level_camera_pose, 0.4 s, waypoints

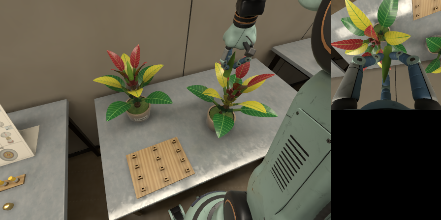R 240 346 474, 11 99 7, -88 7 47, 15, tips 0 -13 145, 15 9 146, -14 8 146. Base. Head -20 53. Camera 811, 0 80 60, 100 0 0
R560587368511599507412507547015t500500500i500500500m500500500 B500500500 E500500

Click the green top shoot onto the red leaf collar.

R580600379517598507423509563024t500526483i464482470m534480470
